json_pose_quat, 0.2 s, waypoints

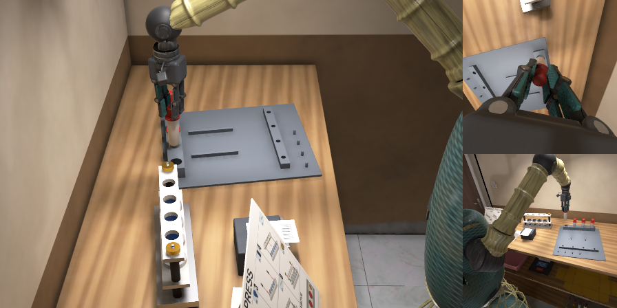R 868 -113 223, 0 0 -100, 100 -1 0, 23. Base. Camera 200 1129 1088, 30 -75 -59, -93 -37 -2
{"arm": {"position": [0.868, -0.113, 0.223], "rotation": [0.002, -0.712, -0.702, 0.000], "gripper": 0.023}, "base": [0.000, 0.000, 0.000]}

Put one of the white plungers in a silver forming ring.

{"arm": {"position": [0.856, -0.083, 0.265], "rotation": [0.003, -0.713, -0.701, -0.001], "gripper": 0.000}}
